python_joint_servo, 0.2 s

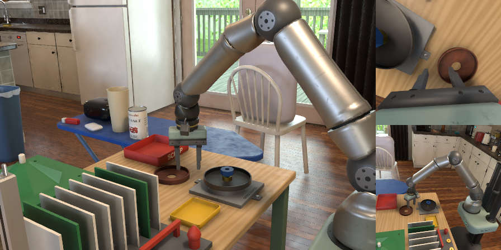R joints 7 34 -2 99 2 47 45, 567 -82 40, 0 0 -100, 82 57 0, 50. Torso joints 365. Base. Camera -58 817 533, 54 -78 -32, -83 -56 -2
arm.servo_j([0.125, 0.593, -0.040, 1.723, 0.032, 0.829, 0.783])
arm.gripper.move(0.050)
torso.move(0.365)
base.move(0.000, 0.000, 0.000)

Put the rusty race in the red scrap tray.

arm.servo_j([0.127, 0.596, -0.043, 1.723, 0.035, 0.826, 0.787])
arm.gripper.move(0.024)
